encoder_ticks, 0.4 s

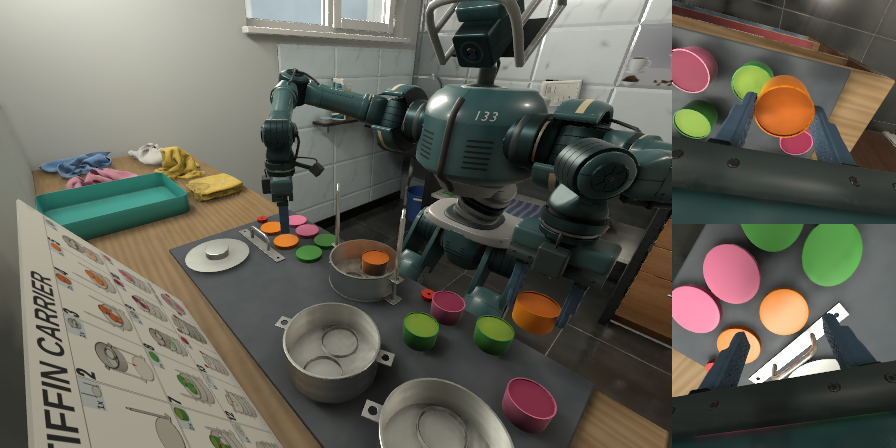R joints 112 49 -118 106 -79 76 -95, 447 -232 76, 0 0 -100, 54 84 0, 77. L joints 106 74 -99 126 -83 93 -128, 354 302 113, 0 0 -100, -1 100 0, 56. Torso joints 345. Base. Camera 815 368 433, -59 -66 -47, -75 66 1
3323,2607,710,3258,1153,2913,964,77,3249,2893,927,3476,1103,3105,587,56,345,0,0,2048

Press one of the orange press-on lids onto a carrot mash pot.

3324,2608,710,3258,1153,2913,963,77,3267,2718,986,3536,1185,3105,823,46,344,0,0,2048
